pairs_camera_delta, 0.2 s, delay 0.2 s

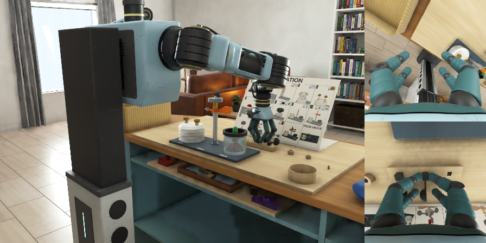R 321 67 1334, 2 97 24, -68 -16 71, 7, tips 19 -11 131, 19 12 131, -19 22 131, -19 -22 131. L -156 -248 1486, 2 97 23, 97 3 -23, 60, tips 19 38 131, 19 -38 131, -19 -38 131, -19 38 131. Base. Camera 1292, -2 -97 -23

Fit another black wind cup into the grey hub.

R: position x=-1 y=-16 z=-3 grip=-7 thumb thumb_x=-1 thumb_y=+8 thumb_z=-3 index index_x=+0 index_y=-11 index_z=-6 middle middle_x=+0 middle_y=+0 middle_z=+0 ring ring_x=+0 ring_y=+0 ring_z=+0 | L: position x=+0 y=+0 z=+0 grip=+1 thumb thumb_x=+0 thumb_y=+0 thumb_z=+0 middle middle_x=+0 middle_y=-1 middle_z=+0 ring ring_x=+0 ring_y=+0 ring_z=+0 | base forward=+0 left=+0 turn_left=+0.0
